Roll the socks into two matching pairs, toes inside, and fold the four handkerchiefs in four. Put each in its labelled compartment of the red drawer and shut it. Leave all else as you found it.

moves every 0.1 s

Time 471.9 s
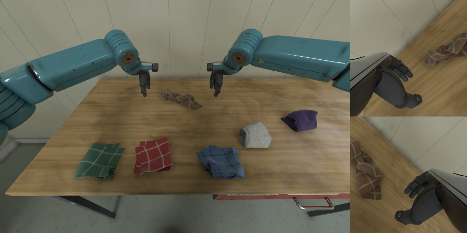C545 R541576370500600500501500600044t515517624i521576626m505576625e590526292 L466576370501600500499500400044t515483624i521424626m504423625e408538298 E500545

B503461498
B503470499
B501486500
hold
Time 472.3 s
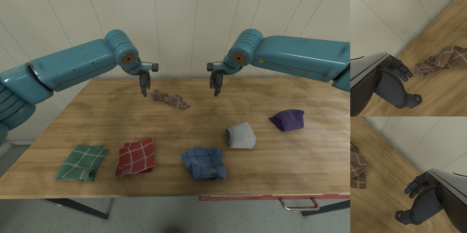C545 R541576370500600499501501600044t515517624i521576626m505576625e591526292 L466576370500600500499500400044t515483624i521424626m504423625e409537298 E500545

hold
hold
hold
hold
hold
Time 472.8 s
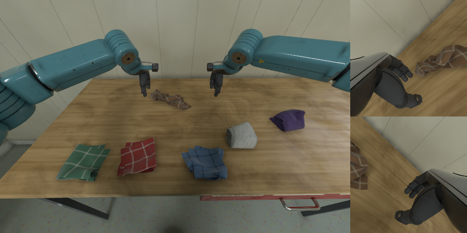C545 R541576370500600500501500600044t515517624i521576626m505576625e592526292 L466576370500600500499500400044t515483624i521424626m504423625e409538298 E500545

L509501507
L518501515i500499500
L523503519501500500500
L523504520
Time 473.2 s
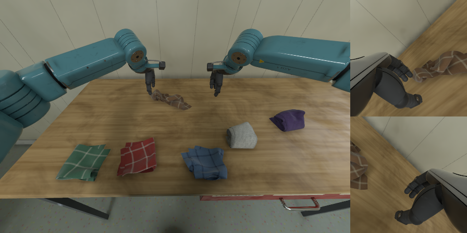C545 R541576370500600500501500600044t515517624i521576626m505576625e592526292 L472577375500600500499500400044t515483624i521423626m504423625e418538301 E500545

L523507520
L523509520502500500500
L522511518
L519513516
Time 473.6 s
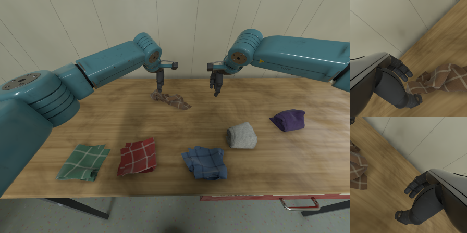C545 R541576370500600500501500600044t515517624i521576626m505576625e592526292 L481580383500600502499502400045t515483624i521423626m504423625e433539303 E500545

L515515513502499500500
L511516509t500501500m500499500
L506516505
L502518502
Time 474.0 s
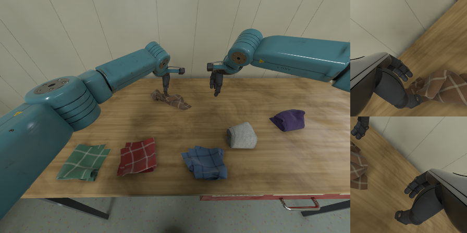C545 R541576370500600500501500600044t515517624i521576626m505576625e592526292 L486587388500600503500503400045t515483624i521423626m504423625e442542303 E500545

L501520501
L500522501
L500522500
L500520500
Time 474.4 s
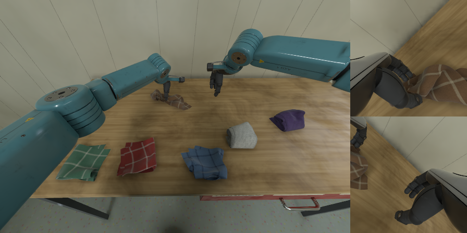C545 R541576370500600500501500600044t515517624i521576626m505576625e592526292 L487596388500600503500503400046t515483624i521423626m504423625e443547303 E500545

L499513500
hold
hold
hold
Lt501497500i500503500m500501500
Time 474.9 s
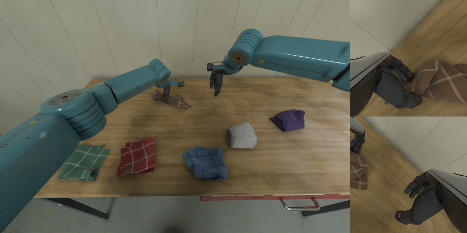C545 R541576370500600500501500600044t515517624i521576626m505576625e592526292 L487599388500600503500503400046t515483624i521423626m504423625e443549303 E500545

L501500500t501491499i500507499m500503499
Lt500496500i500504500m500505500
Lt501488498i500508498m500505499
L501499500499500500500t502476493i500516496m500509498
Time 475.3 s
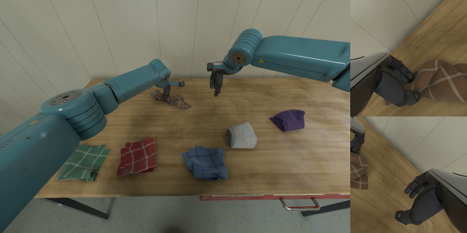C545 R541576370500600500501500600044t515517624i521576626m505576625e592526292 L487599388500600503500503400029t516473623i521432624m504428625e443549303 E500545

Lt504464486i499525492m500513496
L501500499t503471487i499520493m500512496
Lt502483492i499513495m500510497
Lt502485494i500514495m500506499
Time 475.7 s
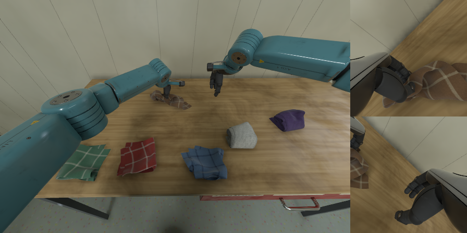C545 R541576370500600500501500600044t515517624i521576626m505576625e592526292 L487599388500600502500502400000t516455618i520442622m504440621e444548303 E500545

L501500500499500500500t502484493i500516494m500506499
Lt502483492i500517494m501507499
L501499500t502481491i499519493m501508498
Lm501508498
